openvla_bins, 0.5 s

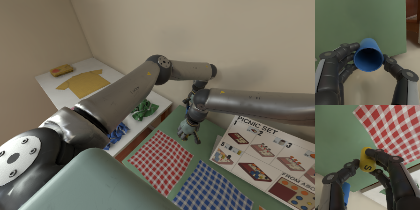R 160 168 640, -2 62 78, -97 19 -17, 29, tips 0 -24 144, 23 5 145, 0 23 146, -23 6 146. L 230 30 772, 0 70 72, -45 -64 62, 50, tips 0 36 145, 23 -24 146, 0 -32 146, -23 -21 146. Base. Head 32 46. Camera 682, 0 -69 -72

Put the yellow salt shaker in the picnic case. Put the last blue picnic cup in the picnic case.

167 148 57 128 108 107 29 128 131 127 128 128 128 128 126 128 128 128 128 91 133 75 129 122 121 72 128 128 128 128 128 128 128 128 128 128 128 128 128 128 128 128 128
